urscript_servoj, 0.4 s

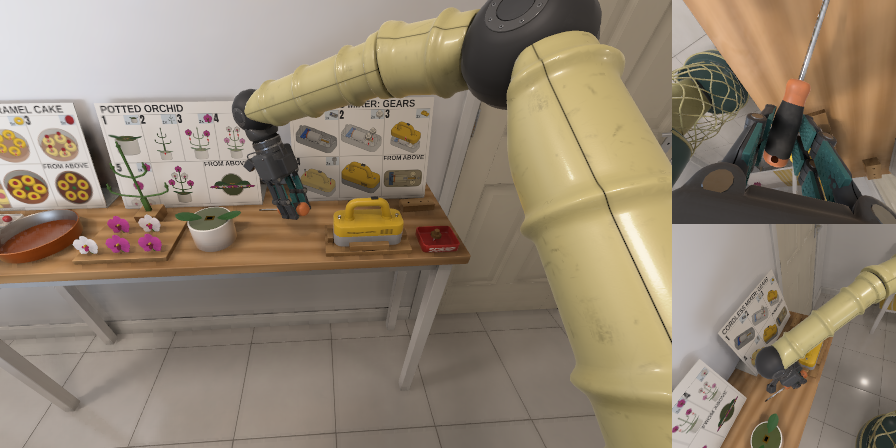R joints 125 -8 57 76 -46 -89 3, 697 203 114, -12 -33 -94, 88 -46 5, 32. Torso joints 503. Camera 136 13 515, 78 12 -61, 16 -99 0
servoj([2.1816, -0.1358, 0.9956, 1.3241, -0.8004, -1.5618, 0.0440])
rq_move(182)
set_torso([0.503])

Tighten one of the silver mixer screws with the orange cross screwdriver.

servoj([2.2192, -0.2120, 0.9808, 1.2953, -0.9651, -1.7066, -0.3301])
rq_move(203)
